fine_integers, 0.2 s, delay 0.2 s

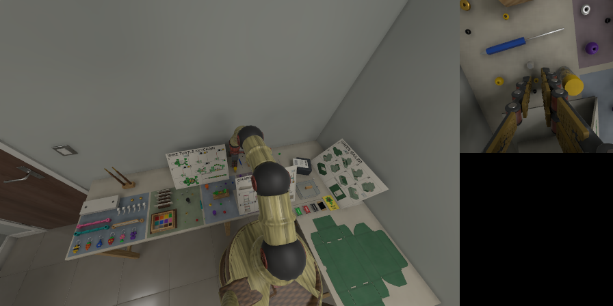R 703 -105 42, 0 -1 -100, -96 29 0, 16. Base. Camera 53 165 1111, 57 -20 -79, -33 -94 0
70301,-10524,4224,18675,-25185,55,1600,0,0,0

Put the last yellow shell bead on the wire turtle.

70290,-10416,3746,18671,-25192,58,1598,26,9,0
